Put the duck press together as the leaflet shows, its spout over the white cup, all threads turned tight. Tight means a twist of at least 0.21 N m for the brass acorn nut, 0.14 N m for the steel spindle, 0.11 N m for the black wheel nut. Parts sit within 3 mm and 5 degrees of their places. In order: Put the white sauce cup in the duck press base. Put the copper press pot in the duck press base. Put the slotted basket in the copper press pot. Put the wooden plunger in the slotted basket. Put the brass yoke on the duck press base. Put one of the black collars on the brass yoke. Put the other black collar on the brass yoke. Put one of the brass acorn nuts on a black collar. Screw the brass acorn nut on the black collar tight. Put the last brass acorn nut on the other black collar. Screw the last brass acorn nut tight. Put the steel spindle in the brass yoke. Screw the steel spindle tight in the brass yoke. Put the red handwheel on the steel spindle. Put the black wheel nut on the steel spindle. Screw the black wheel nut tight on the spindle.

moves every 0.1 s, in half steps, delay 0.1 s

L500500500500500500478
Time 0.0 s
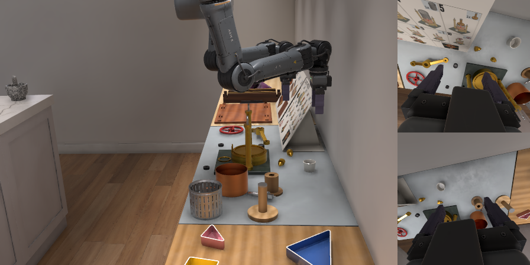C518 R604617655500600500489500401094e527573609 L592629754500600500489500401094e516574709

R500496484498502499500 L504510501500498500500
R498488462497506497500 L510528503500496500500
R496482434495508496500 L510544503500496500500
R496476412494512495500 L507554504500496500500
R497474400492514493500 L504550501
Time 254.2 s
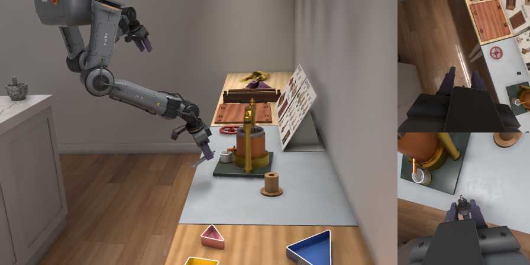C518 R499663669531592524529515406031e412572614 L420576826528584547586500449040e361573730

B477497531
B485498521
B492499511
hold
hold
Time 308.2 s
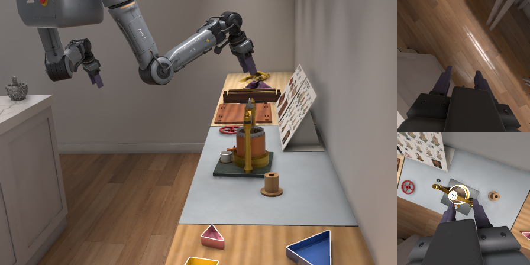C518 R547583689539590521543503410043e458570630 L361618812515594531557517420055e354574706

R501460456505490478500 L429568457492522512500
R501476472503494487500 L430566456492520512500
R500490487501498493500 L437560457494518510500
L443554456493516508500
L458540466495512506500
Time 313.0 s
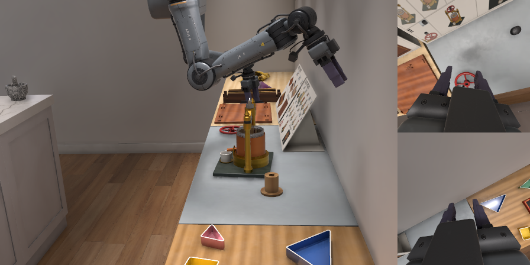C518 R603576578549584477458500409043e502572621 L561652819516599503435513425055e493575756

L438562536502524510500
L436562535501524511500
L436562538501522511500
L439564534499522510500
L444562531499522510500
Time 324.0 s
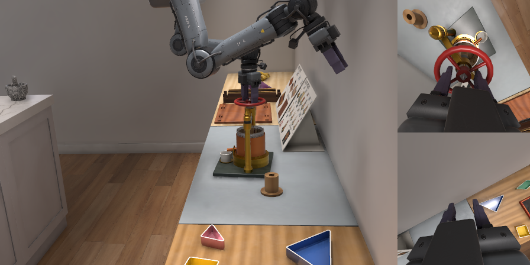C518 R603567578549584477458500409043e502563621 L548620710500600500447500585052e477563756

L514446512500488500500
L528452529500476500500
L542478546500468500500
L556504558503464500500
L560524565503464500500
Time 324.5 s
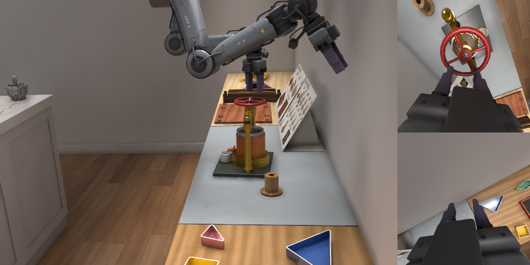C518 R603567577549584477458500409043e502563621 L556612719500600500429500571049e475561744

L556536561500464500500
L547546559500462500500
L541556559501462498500
L530566560501464498500
L516572558501464498500
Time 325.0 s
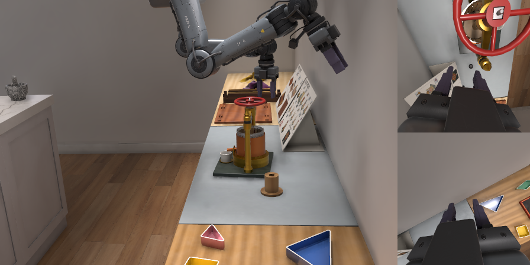C518 R603566578549584477458500409043e502563621 L569626736499600500409499541049e485564753

L504574556498462499500
L496574557498462499500
L490576560500464500500
L489576562501464498500
L487578558501462498500
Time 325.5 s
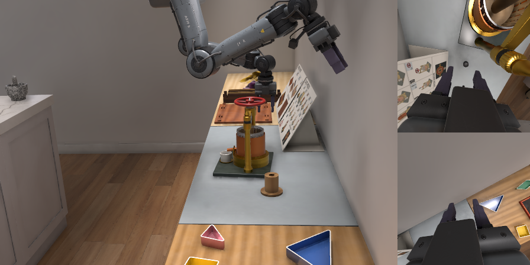C518 R603567578549584477458500409043e502563621 L568647752500600500400500507049e486563767

L487582552500464500500
L491586545500464500500
L492590538501464498500
L492592528501466498500
L494586516500468500500
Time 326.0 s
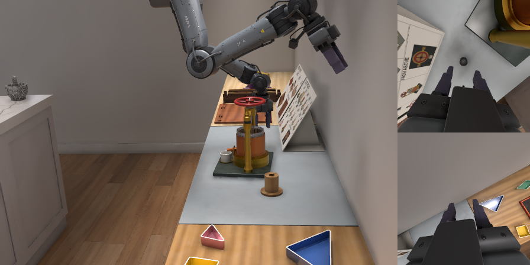C518 R603567578549584477458500409043e502563621 L565672764500600500404500472049e493564769

L499564507500476500500
L499538502501486498500
L497516500501494498500
L498504499
hold
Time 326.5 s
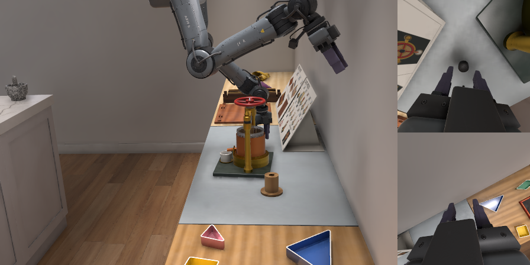C518 R603567577549584477458500409043e502563621 L565682765500600500408500460049e500564767

hold
L500518500
L502534501
L502536501497500500500
L500532500
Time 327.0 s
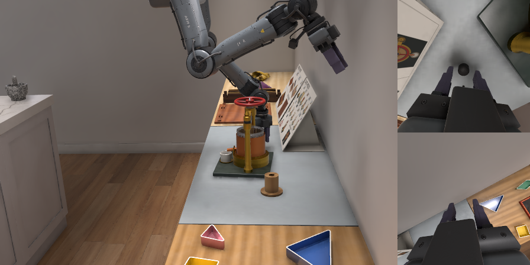C518 R603566577549584477458500409043e502563621 L565686765500600500408500460049e504564766

L500528500500500500500
R500500500 L501520498
L500510500
hold
hold
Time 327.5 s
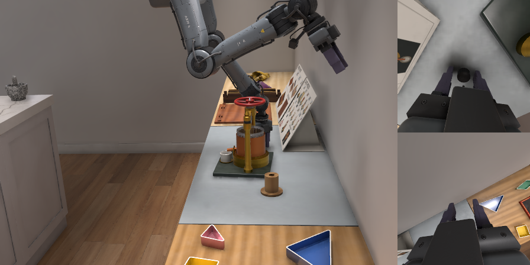C518 R603567578549584477458500409043e502563621 L565692765500600499408500460049e513563764

L500500500500500500460
L500500500500500500460
L500500500500500500460
hold
L500500500500500500460
L500500500500500500467
hold
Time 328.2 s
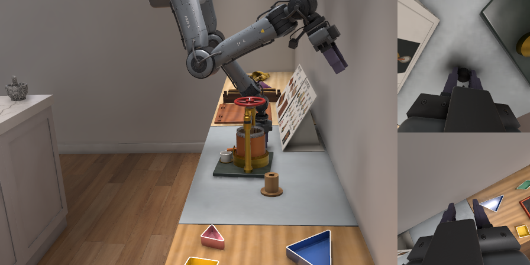C518 R603567578549584477458500409043e502563621 L565692765500600499408500460028e513563764

hold
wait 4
L500478500500496500500
L501452498500488500500e432508500
L498436499500478500500
L501428496500468500500
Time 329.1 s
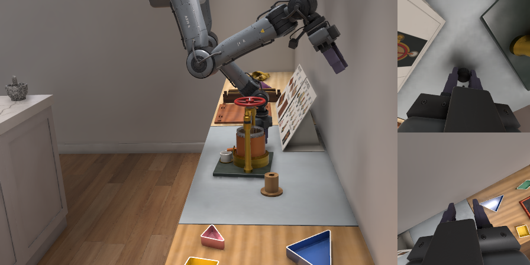C518 R603567578549584477458500409043e502562621 L565683765500600499412500452028e501564764

L502424491500464500500
L502422489500464500500
L502418483500464500500
L503416479502462501500
L503416471502462501500
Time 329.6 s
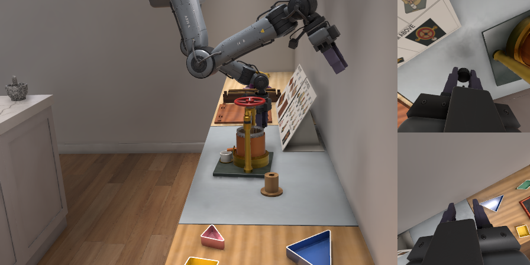C518 R603567578549584477458500409043e502562621 L566661761501600500434500425028e485564757

L503414463500464500500
L503414453499464502500
L503412447499464502500
L501412443500464500500
L498414443500466500500
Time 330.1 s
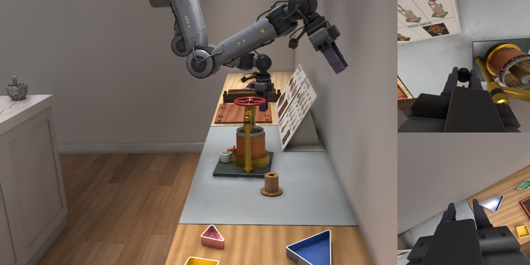C518 R603566577549584477458500409043e502562621 L567637749501600500463500407028e478563755

L494414439499468502500
L489416436499472502500
L479424429500474500500
L470434424500474500500
L457452421499476502500
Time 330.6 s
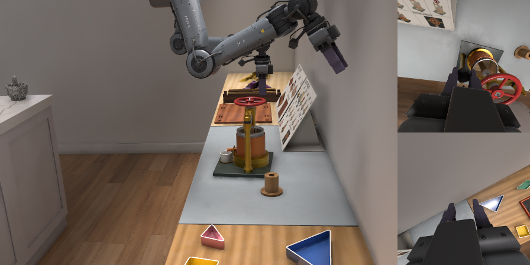C518 R603567578549584477458500409043e502562621 L563617733501600500486500401028e478562765

L450468417499480502500
L444486421499482502500
L446500430499486502500
L461510451499490502500
L478514473
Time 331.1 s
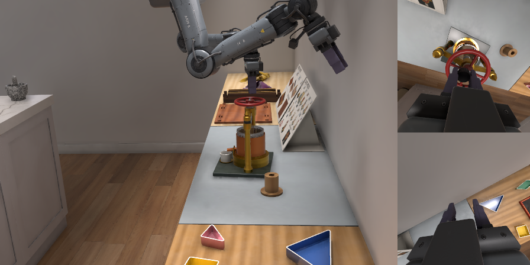C518 R603567577549584477458500409043e502562621 L549612712501600500504500400028e486561776

L489510488500498500500
L495504493500498500500
hold
hold
hold
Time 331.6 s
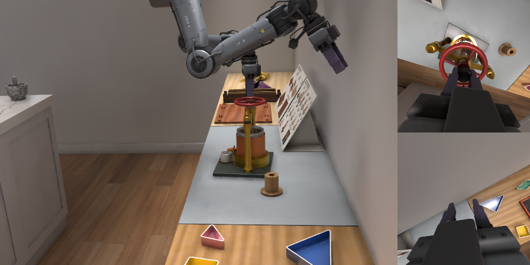C518 R603567578549584477458500409043e502562621 L547613710500600500505500400028e486561776

hold
L500502500
L500504503
L500508503
L500508500
L500508500
L500508500
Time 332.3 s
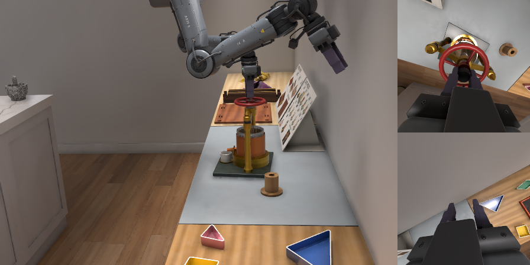C518 R603567578549584477458500409043e502562621 L547615710500600500505500400028e486561775

L500508500
L500508500
hold
L500502500
hold
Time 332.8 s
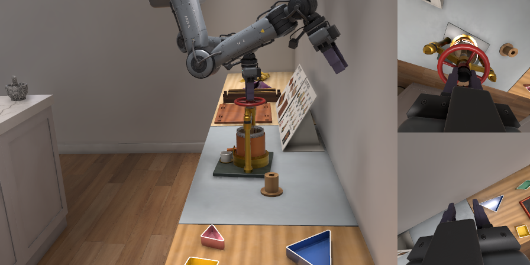C518 R603566578549584477458500409043e502562621 L547617710501600500505500400028e485561775

hold
L500500500500544500500
L500500500500586500500
L500500500500600500500
L499500502500600500500
L499500502500600500500
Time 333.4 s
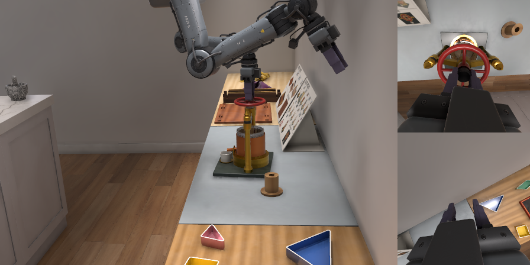C518 R603567578549584477458500409043e502562621 L547617710501600499446500416028e481561772

L499500502500602500500
L499500502501602498500
L502500501501600498500
L502500501500600500500
L502500501501600498500
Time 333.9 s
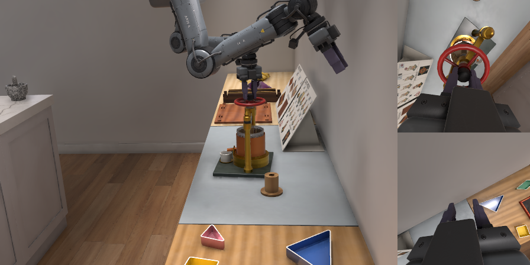C518 R603567578549584477458500409043e502562621 L547617710500600499400500496028e477561767

L502500501501600498500
L502500501500600500500
L502500501501600498500
L502500501500600497500
L502500501498600499500
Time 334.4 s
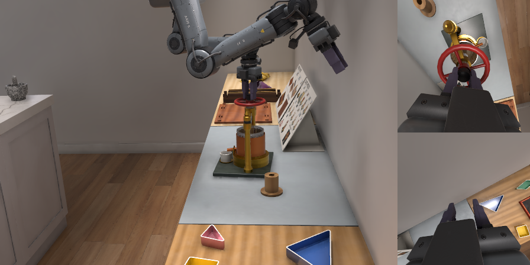C518 R603567577549584477458500409043e502562621 L547617710500600500433500574028e476562762

L502500501500602500500
L502500501500602500500
L502502501498592499513
L502502501498556499500e501500496
L502500501500520500500
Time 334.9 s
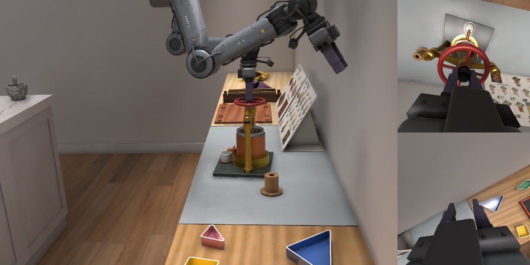C518 R603566577549584477458500409043e502562621 L547617710500600500526500596028e475562754

hold
hold
hold
hold
hold
L498500499500454500500
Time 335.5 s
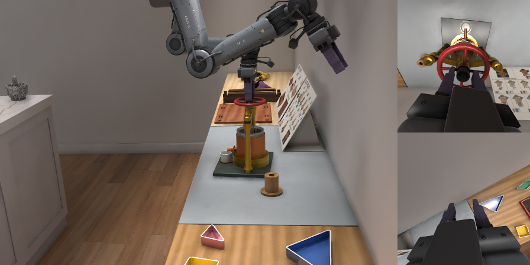C518 R603567578549584477458500409043e502562621 L547617710500600500530500595041e475562754

L498500499500410500500
L500502500500396500500
L500500500500394500500
L500500500500396500500
L500500500500396500500
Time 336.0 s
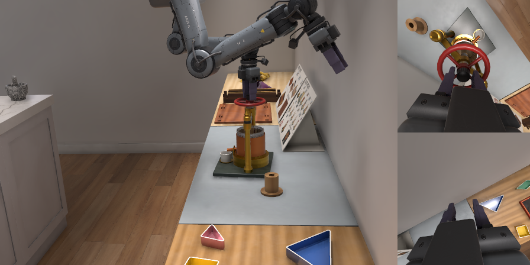C518 R603567578549584477458500409043e502562621 L547617710500600500440500580041e475562762

L500500500500396500500
L500500500498396499500
L500500500500396500500
L500500500500396500500
L501500498500396500500
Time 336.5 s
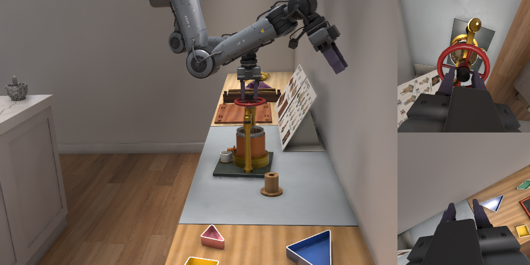C518 R603566578549584477458500409043e502562621 L547617710501600500400501493041e478561769

L500500500500396500500
L500500500500394500500
L500500500500396500500
L500500500499396502500
L500500500499396502500
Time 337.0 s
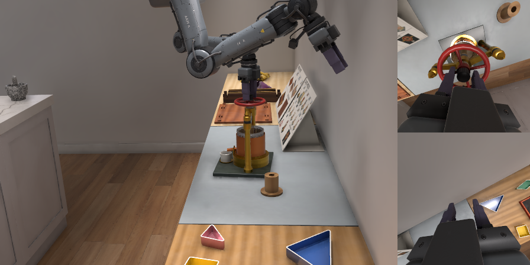C518 R603567578549584477458500409043e502562621 L547617710501600500444500417041e481561773

L500500500500396500500
L500500500500396500500
L500500500500396500500
L500500497500396500500
L500500500500396500500
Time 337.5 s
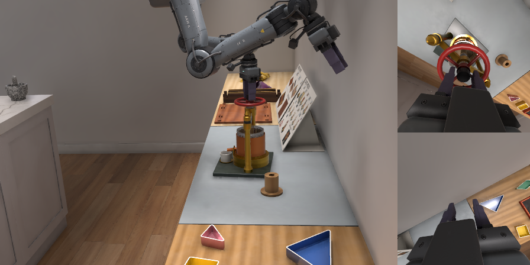C518 R603567578549584477458500409043e502562621 L547617710501600500549499413041e488562776

L500500500500394500500
L500500500500396500500
L501500498500396500500
L500500500499396502500
L500500500499402502500
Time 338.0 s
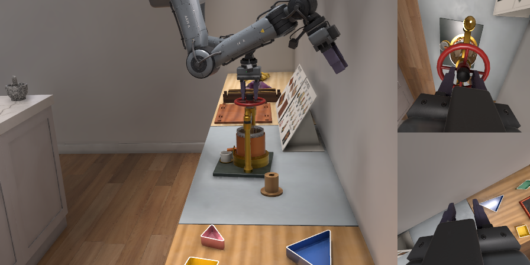C518 R603567578549584477458500409043e502562621 L547617710501600500599499486041e494562777

L498500499500440500500
L500500500
hold
hold
L500500500500500500460
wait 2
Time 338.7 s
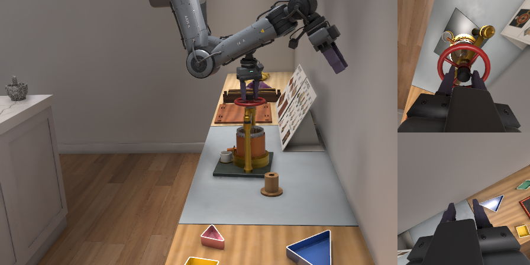C518 R603567578549584477458500409043e502562621 L547617710501600499597500522041e498562777

hold
hold
hold
hold
hold
L500500500500524500500
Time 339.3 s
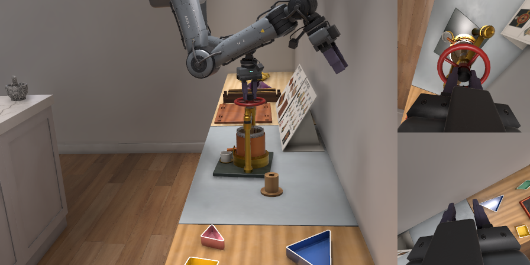C518 R603567578549584477458500409043e502562621 L547617710501600499598500522028e498562777

L500500500500568500500
L500500500500596500500
L500500500500604500500
L500500500500606500500
L500500500501606498500
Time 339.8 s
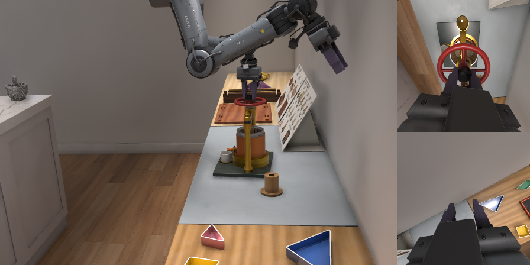C518 R603567578549584477458500409043e502562621 L547617710500600500581500442028e491562776

L500500500501606498500
L501500498500604500500
L501500498500606500500
L501500498498606499500
L501500498498604499500
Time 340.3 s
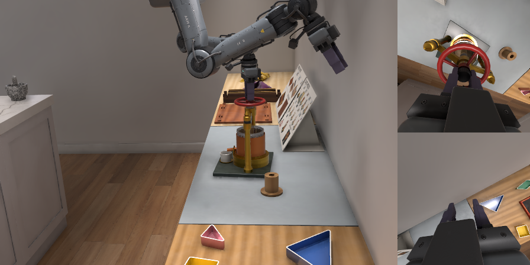C518 R603567578549584477458500409043e502562621 L547617710500600499493499400028e484561774

L501500498501606498500
L501500498498606499500
L501500498498604499500
L501500498501606498500
L500500497498606499500
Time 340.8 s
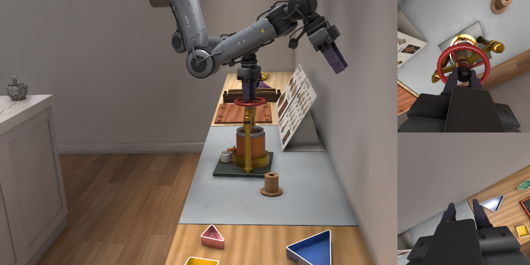C518 R603567578549584477458500409043e502562621 L547617710500600500412500453028e479561770

L500500497498604499500
L500500497500606500500
L500500497498606499500e493502486
L500500497498606499500
L500500497498604499500
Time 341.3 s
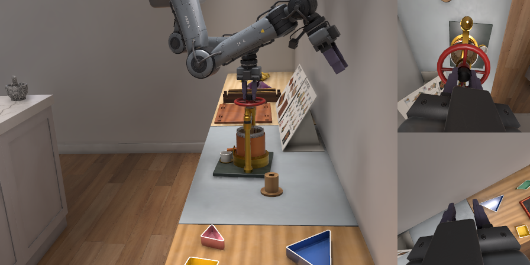C518 R603567578549584477458500409043e502563621 L547617710500600500414500550028e476562765

L500500497498604499500
L500500497498606499500
L500500497498606499500
L500500497498606499500
L500500497498606499500
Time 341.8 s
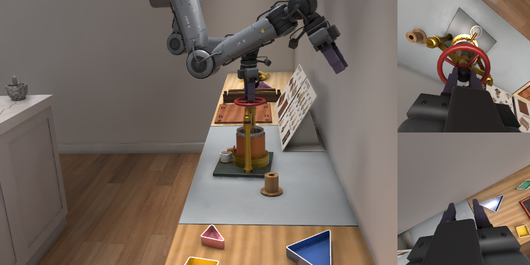C518 R603567578549584477458500409043e502563621 L547617710500600500497500600028e475562757

L498500499500604500500
L498500499500604500500
L498500499498582499513
L498500499500540500500
hold
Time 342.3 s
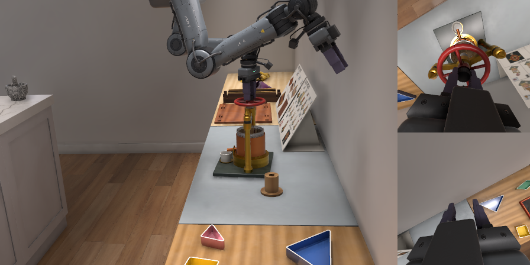C518 R603566578549584477458500409043e502563621 L547617710501600500567500574028e476562751

hold
hold
hold
hold
hold
L502498501499454502500
